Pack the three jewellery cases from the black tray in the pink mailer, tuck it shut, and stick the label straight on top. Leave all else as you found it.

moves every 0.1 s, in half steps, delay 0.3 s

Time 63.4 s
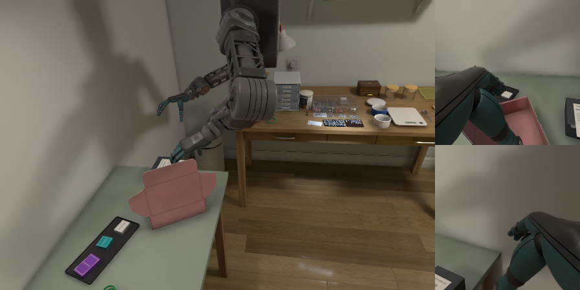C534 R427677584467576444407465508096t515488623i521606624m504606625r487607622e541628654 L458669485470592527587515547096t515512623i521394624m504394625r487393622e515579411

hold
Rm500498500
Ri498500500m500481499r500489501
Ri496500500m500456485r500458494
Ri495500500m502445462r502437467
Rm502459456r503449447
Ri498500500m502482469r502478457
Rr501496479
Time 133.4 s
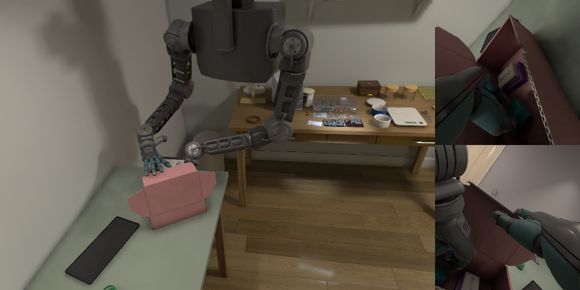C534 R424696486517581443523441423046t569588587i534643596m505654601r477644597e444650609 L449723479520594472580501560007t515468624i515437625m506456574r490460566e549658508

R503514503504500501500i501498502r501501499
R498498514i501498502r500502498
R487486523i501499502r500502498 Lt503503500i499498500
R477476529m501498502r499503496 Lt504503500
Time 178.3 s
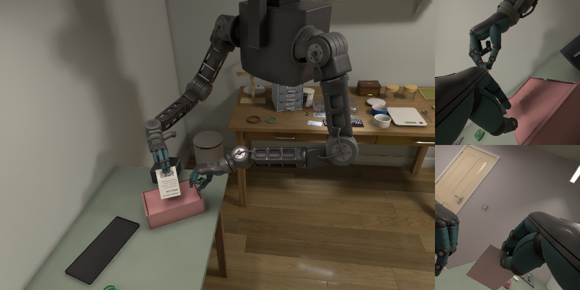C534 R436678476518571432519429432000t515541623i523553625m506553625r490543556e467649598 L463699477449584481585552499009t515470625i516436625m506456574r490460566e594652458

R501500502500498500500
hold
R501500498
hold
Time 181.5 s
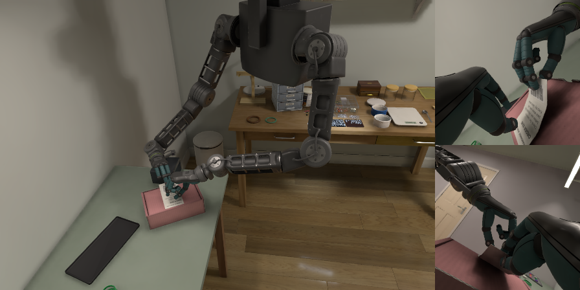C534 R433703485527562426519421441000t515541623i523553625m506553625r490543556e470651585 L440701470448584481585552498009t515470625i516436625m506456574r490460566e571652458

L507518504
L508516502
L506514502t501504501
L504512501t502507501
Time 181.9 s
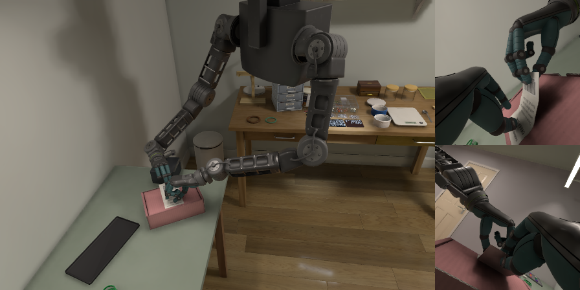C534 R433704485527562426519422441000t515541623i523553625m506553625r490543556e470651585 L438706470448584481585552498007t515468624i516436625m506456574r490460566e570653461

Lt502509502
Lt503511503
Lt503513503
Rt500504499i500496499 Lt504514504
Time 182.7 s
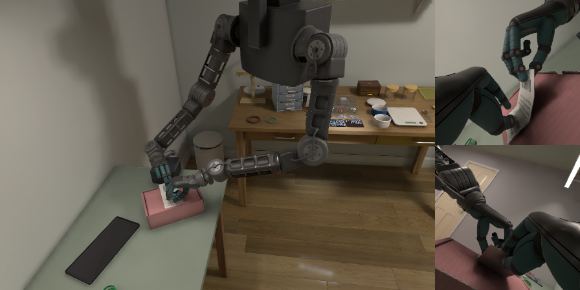C534 R433703485527562426519422441000t515541623i523553625m506553625r490543556e470651585 L439707470448583481585553498002t514464622i516436625m506456574r490460566e571654463

Rt500491500i500508500m500508500r500498504 Lt505518503
Rt500490500r500499505 Lt505519503
Rt500491500r500499505 Lt505519503
Rt499494501r500499505 Lt505520503
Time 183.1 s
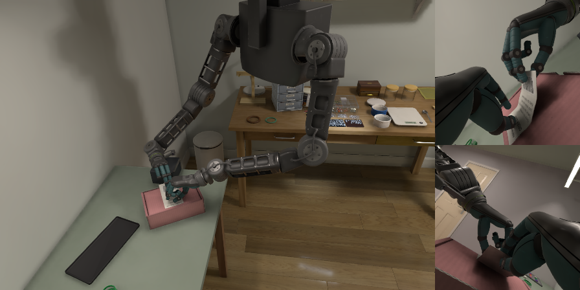C534 R433703485527562426519422441002t515538624i523556625m506556625r490543556e470651585 L439707470448583481585553498004t514465623i516436625m506456574r490460566e571654463

Rt499496501r500499504 Lt505520503
Rt499498501r500499504 Lt505521503
Rt499500500 Lt505522503
Rt499502500
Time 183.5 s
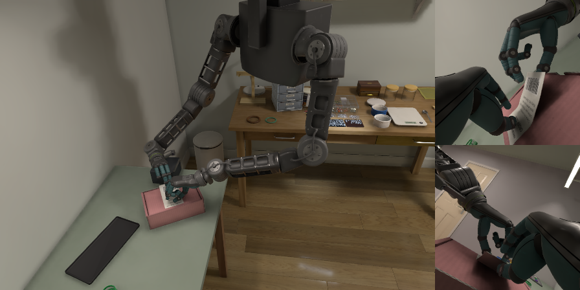C534 R433703485527562426519422441019t515528624i523562625m506562625r490542562e470651585 L438706470448583481585553498005t515466623i516436625m506456574r490460566e571654463

Rt499503500 Lt505523503
Rt499503500
R503502503t499503500 Lt505523503
R503504503 Lt505523502
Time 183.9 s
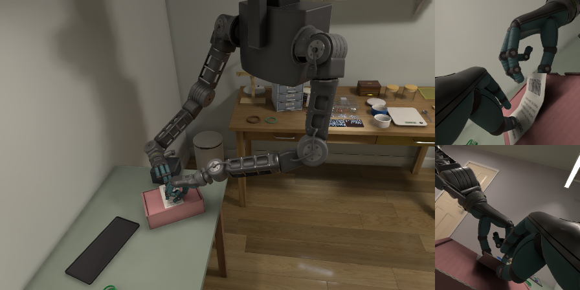C534 R433703485527562426519421441020t515526625i523562625m506562625r490541566e470651585 L438706470448583481585553498006t515467624i516436625m506456574r490460566e571654462

Rt499502500 Lt505524502
hold
hold
hold
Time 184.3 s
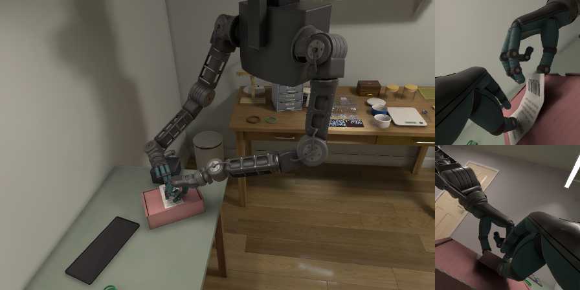C534 R433704485527562426519422441017t515530625i523562625m506562625r490541566e470651585 L438706470448583481585553498007t515468624i516436625m506456574r490460566e571654462

R503500503
R503500505 Lt505524502
R502502507
Rt499499499
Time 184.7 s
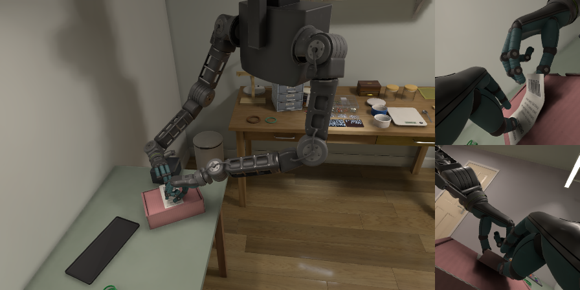C534 R433704485527562426519422441016t515531625i523562625m506562625r490541566e470651585 L438706470448583481585553498007t515469624i516436625m506456574r490460566e571654462

R500502506
R500502508
R498500514 Lt504523503
R494500521
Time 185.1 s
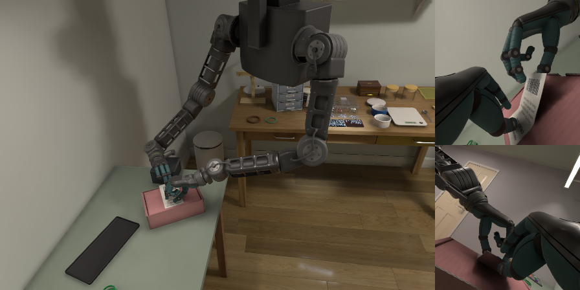C534 R433704486527562426519421441016t515531625i523562625m506562625r490541566e470651585 L438706470448583481585553498008t515469624i516436625m506456574r490460566e571654462

R492500529t500501500
R489500532 Lt500523502
R489500532t500501500 Lt498523502
R489498532 Lt496523502
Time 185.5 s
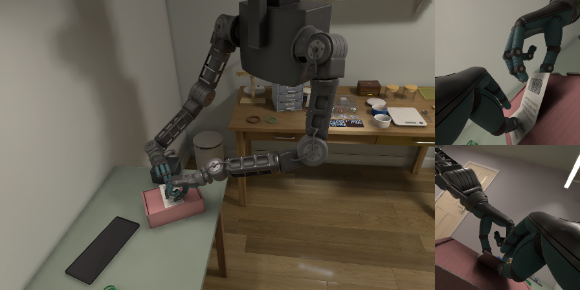C534 R433704487527562426519421441017t515530624i523562625m506562625r490541566e470651586 L438706471448583481585553498008t519469624i516436625m506456574r490460566e571654462

Rt500501500 Lt495523501
R503502505 Lt495523501
Lt495523501
R502500501 Lt494522502
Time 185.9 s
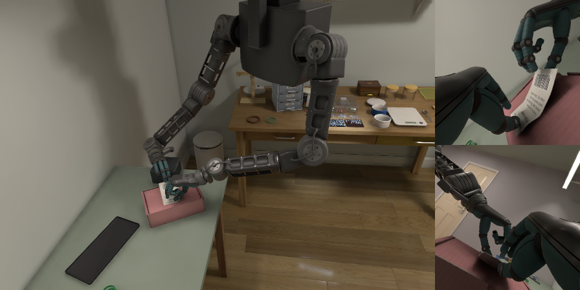C534 R430704494527562426519422441017t515530624i523562625m506562625r490541566e470651590 L438706471448583482585553498008t520469625i516436625m506456574r490460566e571654462

R502500501 Lt494522502
Lt494522502
Lt494522502
R503500497e493498502 Lt493521502
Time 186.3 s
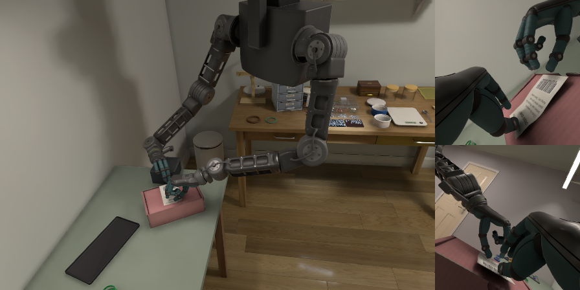C534 R430704494527562426519422441016t515531624i523562625m506562625r490541566e470651590 L438706471448583482585553498008t517469624i516436625m506456574r490460566e571654462

hold
Lt493521502
hold
hold
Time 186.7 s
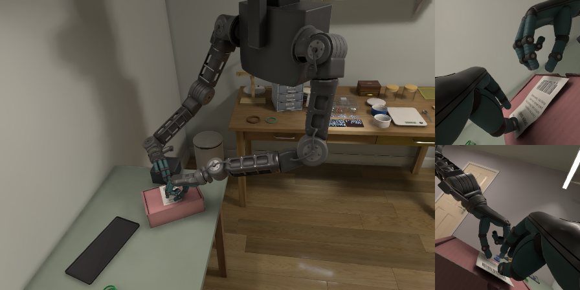C534 R430704494527562426519422441016t515531624i523562625m506562625r490541566e469650591 L438706472448583482585553498008t517469624i516436625m506456574r490460566e571654462

hold
Lt500520502
hold
L501512496t502519503
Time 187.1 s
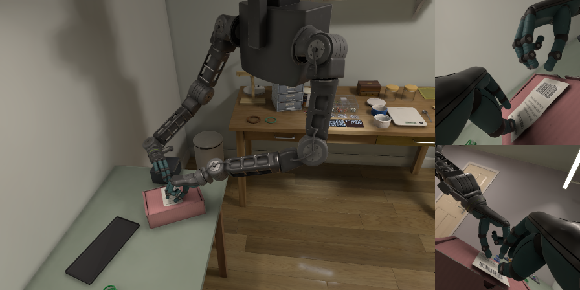C534 R430704494527562426519421441016t515531624i523562625m506562625r490541566e469650591 L438706471448583482585553498008t511470624i516436625m506456574r490460566e571654462

L492504500
L483492501t503518502
L481484501t504514501
L485480514500502500500t505508501
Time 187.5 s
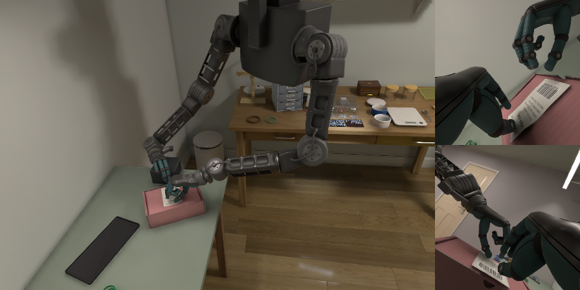C534 R430704494527562426519422441016t515531624i523562625m506562625r490541566e469650591 L438706471448583481585553498010t511471624i516436625m506456574r490460566e570654462

L495484538500506500500t504500500
L500492542500508500500t501487499
Lt500484498
Lt499487498
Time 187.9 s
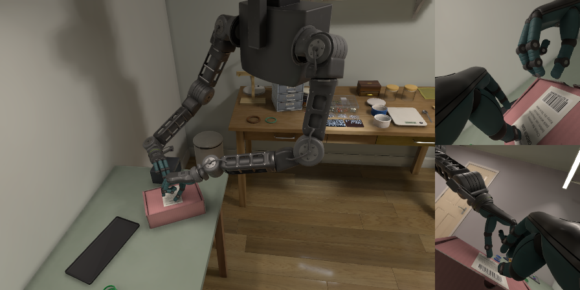C534 R430704494527562426519422441016t515531624i523562625m506562625r490541566e469650591 L435702472449584481585552498026t515487626i516436625m506456574r490460566e567652460

L500500500
hold
R499498504 L500504506
R497490510 L497512518
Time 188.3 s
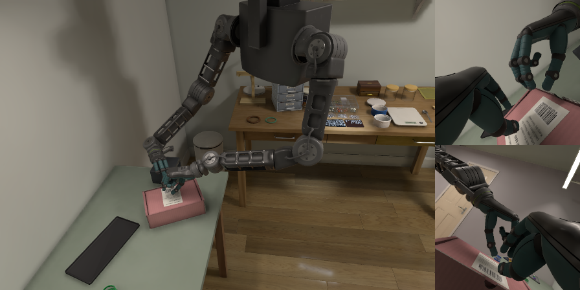C534 R430704494527562426519422441016t515531624i523562625m506562625r490541566e469650591 L435701478448584483585552495011t516472625i516436625m506456574r490460566e566653461

R493476523 L496520520
R490462535 L499524512
R487450538 L503528503
R486440540 L508532502e502506521
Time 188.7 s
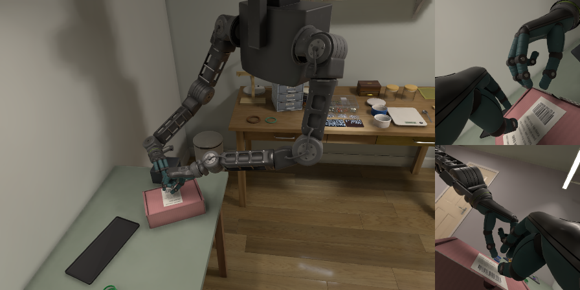C534 R430703495527562426519422441016t515531624i523562625m506562625r490541566e469650592 L434702479448584483585552495009t515470624i516436625m506456574r490460566e566653463

R488434540 L508528502e503506518
R489432538 Le502504513
R490434535 L501508498t502510503
R489436532499500498500 L497490497t502514504
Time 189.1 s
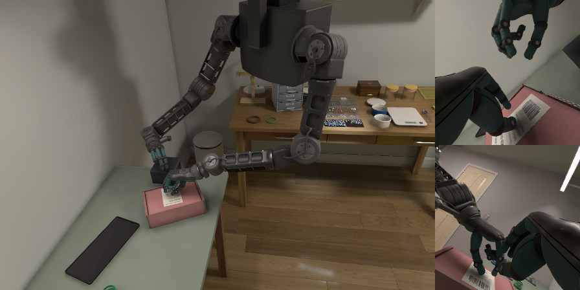C534 R427692503527562426519422441016t515531624i523562625m506562625r490541566e470649603 L435707481448584483585552495004t514465623i516436625m506456574r490460566e566655467

R491448524e492484535 L495476496t502515504
R495464517 L497468497t502513503
R497482510 L493470510t501505501
R499492504500500500500 L486484533t499497500
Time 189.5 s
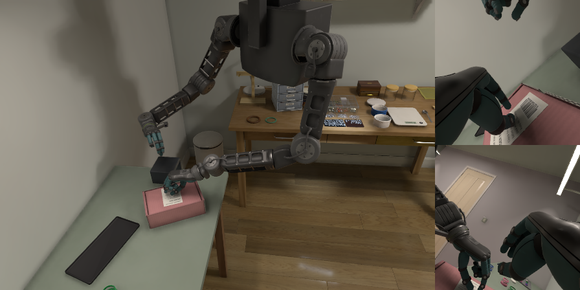C534 R425679510527562426519422441016t515531624i523562625m506562625r490541566e470646614 L435708481448584483585552495001t514462622i516436625m506456574r490460566e566654467

L482498547t499494499e480504527
L488510540t499495499e485504529
R501502498 L495518524e492504527
L499524510e498506522
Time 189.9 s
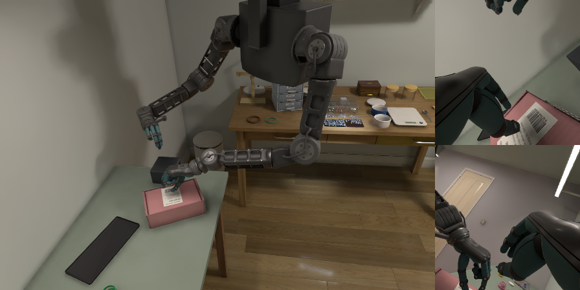C534 R424672513528562426518421441016t515531624i523562625m506562625r490541566e469644618 L433702484448584483585552495014t516475625i516436625m506456574r490460566e565654466

L503528503e501506519
L508532502e504506522
L508530500e505504520
L506524500e502504513
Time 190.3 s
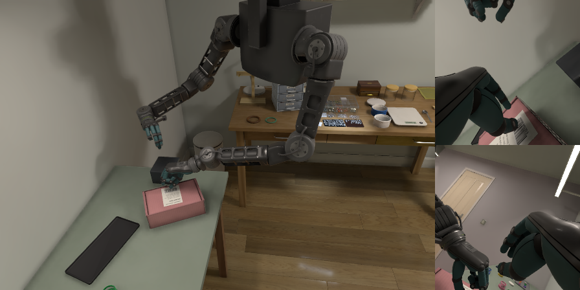C534 R424672513527562426518421441016t515531624i523562625m506562625r490541566e469644618 L431705490448584483585552495009t515470624i516436625m506456574r490460566e562655471

Lt502511503e500502508
Lt503515504
Lt503517505
Lt504519505
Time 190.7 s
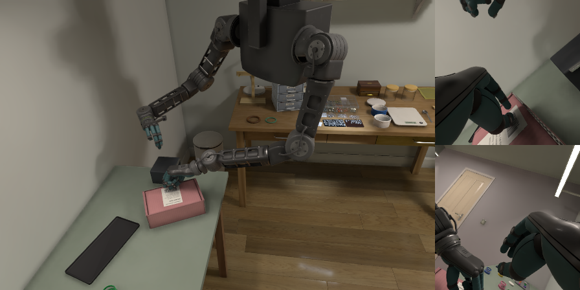C534 R424672513527562426519421441016t515531624i523562625m506562625r490541566e469644618 L432708490448583483585552495000t513459621i516436625m506456574r490460566e563656474

Lt504521506
Lt504522505
R499500502 L505518497t505524505
R499500504 Lt505525505
Lt506526505
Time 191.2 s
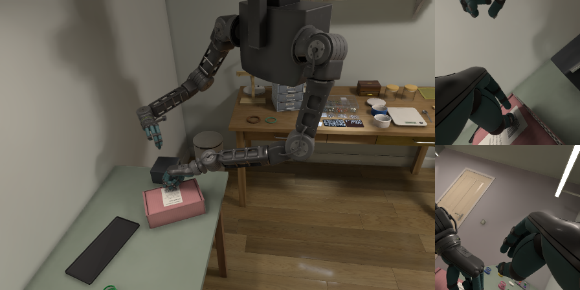C534 R424672513527562426519421441016t515531624i523562625m506562625r490541566e469644618 L432708490447583483585553495000t514461621i516436625m506456574r490460566e563656474

Lt506527505
Lt506528504
Lt506529503
L507522498t506530503
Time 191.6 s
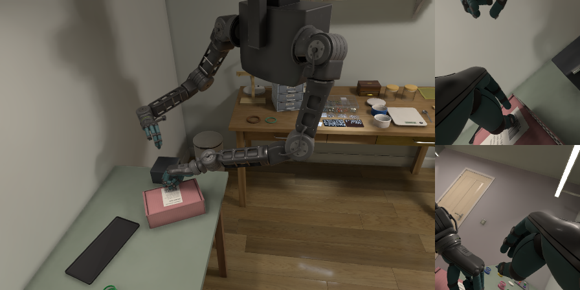C534 R424672513527562426519421441016t515531624i523562625m506562625r490541566e469644618 L431707490447583483585553495002t514463623i516436625m506456574r490460566e563656474

L499514498t507531503
L490504499t507531503
L485494500t506530502
L485486500
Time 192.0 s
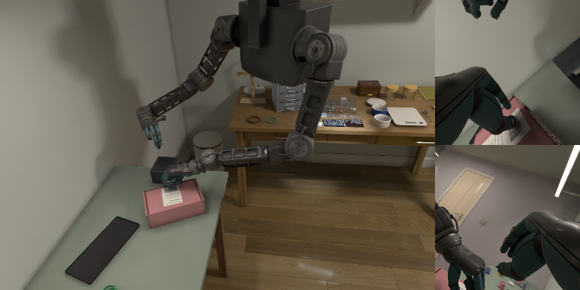C534 R424672513527562426519421441016t515531624i523562625m506562625r490541566e469644618 L431707490447583483585553495004t515466623i516436625m506456574r490460566e563655474

L496480501t504518500
L508472502t502509500
R500500500 L526456505499500502500t499496500e524498469
L543442510t496481499
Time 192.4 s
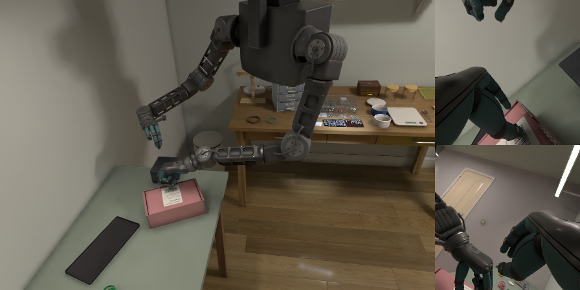C534 R424672513527562426519421441016t515531624i523562625m506562625r490541566e469644618 L427703490448584483585552495027t519488626i516436625m506456574r490460566e559654472

L564440515t496478498
L577442520t497483498
L583444522
L581444522e565496477
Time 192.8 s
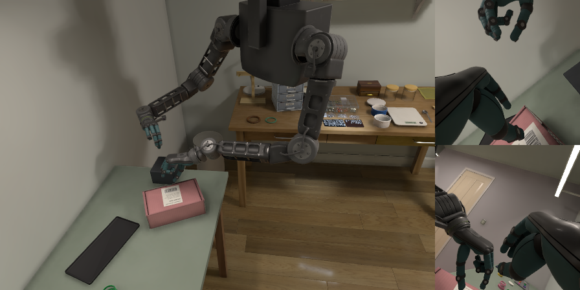C534 R424672513527562426519421441016t515531624i523562625m506562625r490541566e469644618 L433695491447583483585552495026t518487626i516436625m506456574r490460566e564654466

L579448521e558494479
L572452519e553492484
L554464516
L533476510
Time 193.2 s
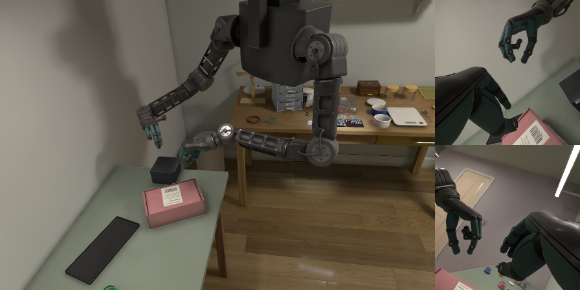C534 R424672513527562426519421441016t515531624i523562625m506562625r490541566e469644618 L450682496447583483585553495009t516471624i516436625m506456574r490460566e579654461

L515488504
hold
hold
hold
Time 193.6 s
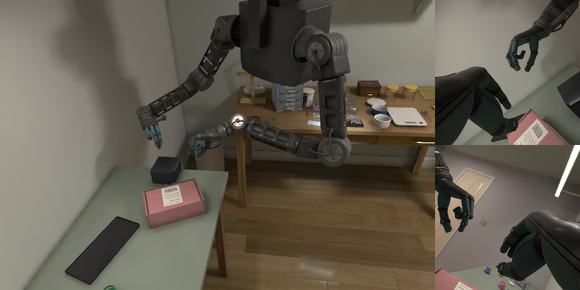C534 R424672513527562426519421441016t515531624i523562625m506562625r490541566e469644618 L463673499447583483585553495009t516470624i516436625m506456574r490460566e588652458

hold
hold
hold
hold
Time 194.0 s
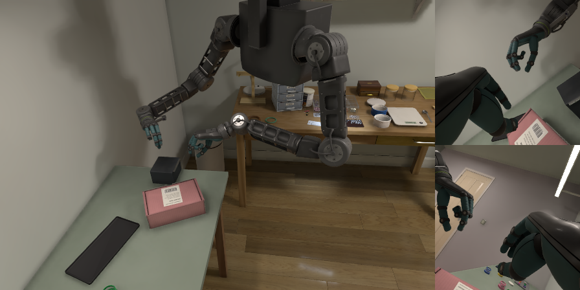C534 R424672513527562426519421441016t515531624i523562625m506562625r490541566e469644618 L463673499448583483585552495009t516470624i516436625m506456574r490460566e588652458

hold
hold
hold
hold
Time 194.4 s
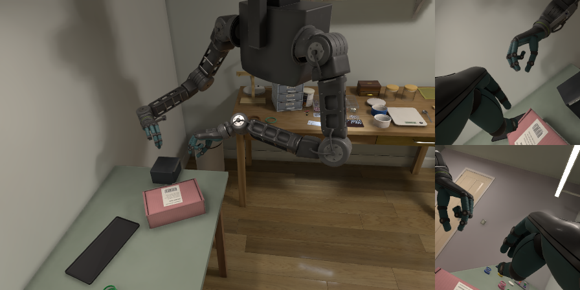C534 R424672513527562426519421441016t515531624i523562625m506562625r490541566e469644618 L463673499448583483585552495009t516470624i516436625m506456574r490460566e588652458

done
